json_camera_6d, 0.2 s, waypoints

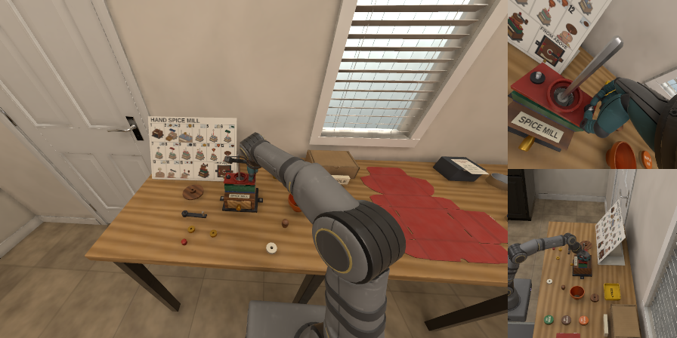R -7 35 660, -9 82 56, 22 -53 82, 6, tips 15 25 90, 15 50 92, 6 37 54. Base. Camera 571, 0 -78 -63
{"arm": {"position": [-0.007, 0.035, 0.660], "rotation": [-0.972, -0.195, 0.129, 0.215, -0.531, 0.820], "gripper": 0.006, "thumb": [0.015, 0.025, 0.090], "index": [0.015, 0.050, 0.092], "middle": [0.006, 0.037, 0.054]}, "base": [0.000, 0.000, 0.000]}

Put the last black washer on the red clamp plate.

{"arm": {"position": [-0.007, 0.038, 0.662], "rotation": [-0.972, -0.193, 0.130, 0.216, -0.536, 0.816], "gripper": 0.005, "thumb": [0.015, 0.025, 0.090], "index": [0.015, 0.050, 0.092], "middle": [0.006, 0.036, 0.055]}, "base": [0.000, 0.000, 0.001]}
